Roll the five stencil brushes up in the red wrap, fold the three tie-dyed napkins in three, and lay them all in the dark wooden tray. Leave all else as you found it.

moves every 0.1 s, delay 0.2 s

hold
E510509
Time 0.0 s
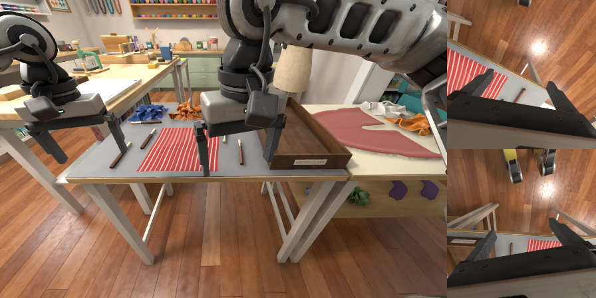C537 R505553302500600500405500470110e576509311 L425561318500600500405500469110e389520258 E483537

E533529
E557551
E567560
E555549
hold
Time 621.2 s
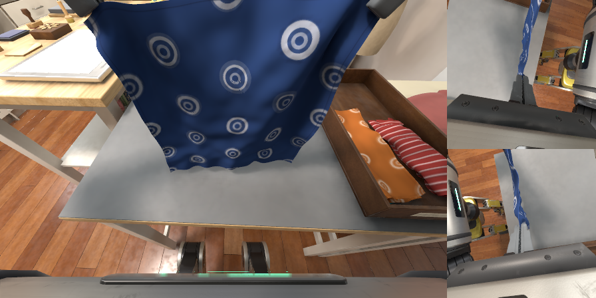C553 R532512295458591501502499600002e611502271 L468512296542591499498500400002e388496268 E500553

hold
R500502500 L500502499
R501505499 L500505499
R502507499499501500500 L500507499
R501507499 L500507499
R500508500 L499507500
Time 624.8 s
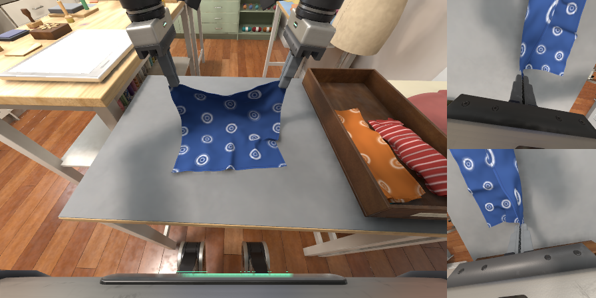C553 R534557338490599499502501600002e594514293 L469557339511599499498500400002e409506293 E500553

R500511515500501497500e489498506 L500511514500500502500
R500509514500500498500e490501506 L501510514500500502500
R500509514500500498500 L500509515500500502500
R501508514500500498500 L501508514500500502500
R501507514501500498500 L500507514501500502500
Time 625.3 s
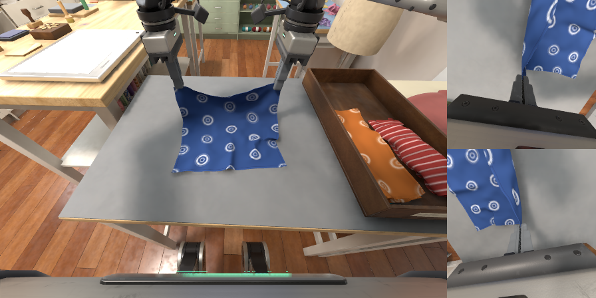C553 R534563346494600500503500600002e588515296 L469563347506600500498500400002e416509297 E500553

R501505515501500498500 L500506515501500502500
R500505516500500498500 L501505516
R500505516 L501505516500501501500
R500504516500500499500 L500504516500501502500
R501503516501500499500 L500503516
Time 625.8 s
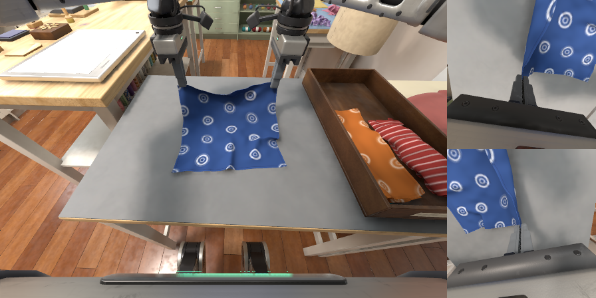C553 R534567354497600499503501600002e581516300 L469567356503600500498500400002e423512300 E500553

R501503515501500499500 L500503515
R500502512500500499500 L501503512501500501500
R500502509500500499500 L501501509
R500501505 L500500505500500501500
hold
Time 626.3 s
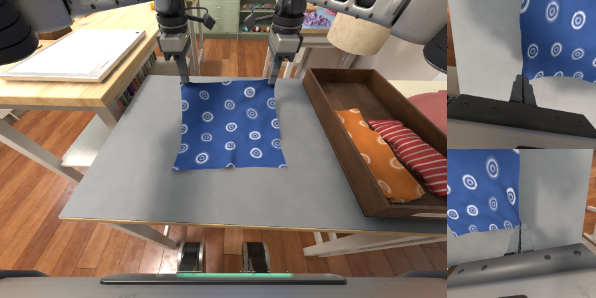C553 R534568362499600500502500600002e574518302 L470568364501600500497500400002e431514303 E500553

hold
hold
L500500500
hold
R500500498 L500500497
R501500495501500499500 L501500493501500500500
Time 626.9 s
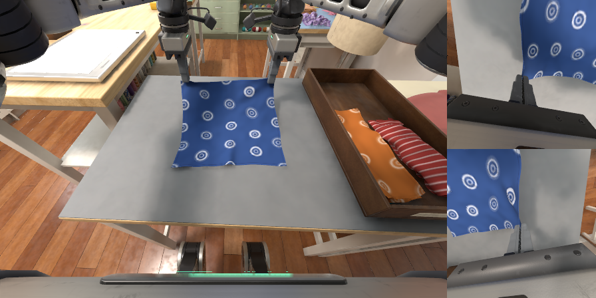C553 R534568363499600500502500600002e574518303 L469568364500600500497500400002e432514303 E500553

R501500492 L501501489
R501501490501501500500 L500501486501500500500
R501502489501501500500 L500501484501500500500
R501501488501500500500 L501501482501500500500
R501501488 L501501482501500499500
